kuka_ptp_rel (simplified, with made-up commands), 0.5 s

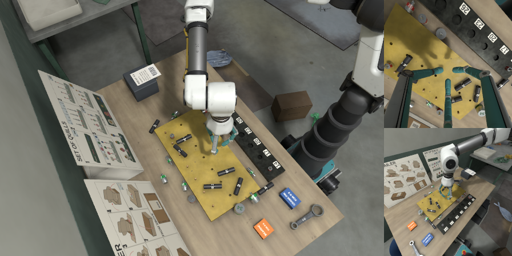R joints 93 47 -113 101 -92 69 137, 476 -180 83, -1 0 -100, -11 99 1, 27, tips 0 -20 200, 17 10 200, -17 10 200. Torso joints 433. Base. Camera 765 130 946, -25 -43 -87, -82 57 -4

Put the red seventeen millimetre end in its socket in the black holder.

PTP_REL {A1 -1.47, A2 3.41, A3 1.09, A4 -17.14, A5 5.06, A6 0.58, A7 -5.71}
GRIP(26.5)
SET_torso({t1 2.7})
